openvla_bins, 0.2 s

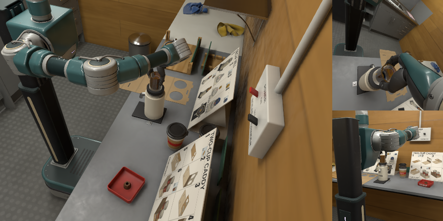R -44 -142 1078, -10 70 71, -64 -59 49, 50, tips 17 13 125, 25 78 126, 6 78 126, -10 43 56, -22 42 51. Base. Camera 912, 8 -69 -72

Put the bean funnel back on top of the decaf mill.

128 128 128 123 175 175 93 128 128 128 128 128 128 128 128 128 128 128 128 128 128 128 128 128 128
